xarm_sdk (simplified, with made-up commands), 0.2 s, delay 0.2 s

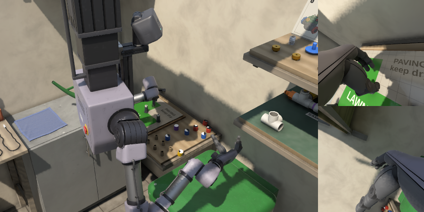R 479 -197 371, 36 91 21, 93 -32 -19, 96, tips 15 -12 123, 26 105 124, 5 106 125, -16 106 122, -40 102 103. L 449 537 117, 0 1 -100, -48 -88 -1, 39, tips 15 -20 124, 23 -74 125, 5 -74 125, -11 -40 66, -27 -38 59. Base. Camera -276 -1206 1385, 33 76 -57, 92 -40 0
right.set_servo_cartesian([478.8, -197.0, 371.5, -42.2, -73.4, -68.2])
right.set_gripper_position(850)
right.move_thumb(15.0, -12.0, 123.1)
right.move_index(25.9, 105.4, 124.4)
right.move_middle(5.0, 106.3, 125.3)
right.move_ring(-16.1, 106.2, 121.7)
right.move_little(-39.7, 102.0, 103.2)
left.set_servo_cartesian([449.1, 537.5, 117.0, -179.7, 0.3, -28.8])
left.set_gripper_position(344)
left.move_thumb(15.1, -20.0, 124.1)
left.move_index(22.9, -73.7, 125.2)
left.move_middle(5.0, -73.9, 125.2)
left.move_ring(-11.3, -40.0, 65.7)
left.move_little(-27.1, -37.9, 59.2)
base.move(0.0, 0.0, 0.0)

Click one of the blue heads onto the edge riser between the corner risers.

right.set_servo_cartesian([478.9, -197.1, 371.5, -42.3, -73.5, -68.1])
left.set_servo_cartesian([494.2, 453.4, 116.1, -179.9, 0.1, -56.5])
left.set_gripper_position(347)
left.move_thumb(15.2, -19.8, 124.1)
left.move_index(23.0, -73.0, 125.2)
left.move_middle(5.0, -74.5, 125.3)
left.move_ring(-11.4, -40.2, 65.7)
left.move_little(-27.4, -37.8, 58.8)
